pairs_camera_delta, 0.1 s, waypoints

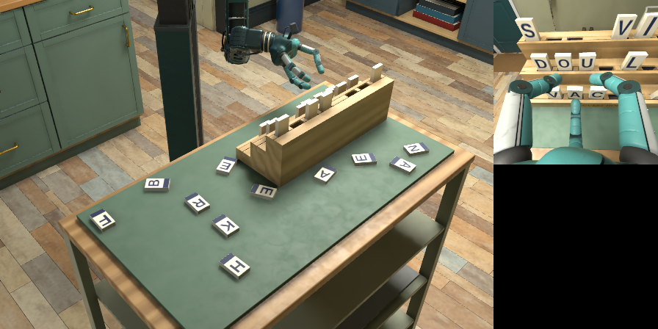R 184 -250 1557, 64 73 -24, -76 65 -3, 51, tips 0 -34 153, 30 17 152, -29 17 152. Base. Camera 1776, 0 -78 -63

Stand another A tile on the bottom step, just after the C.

position x=+45 y=-16 z=-79 rotation rx=+6.8 ry=+2.6 rz=-3.9 thumb thumb_x=+0 thumb_y=+0 thumb_z=+0 index index_x=-1 index_y=+0 index_z=+0 middle middle_x=+0 middle_y=+0 middle_z=+0 | base forward=+0 left=+0 turn_left=+0.0
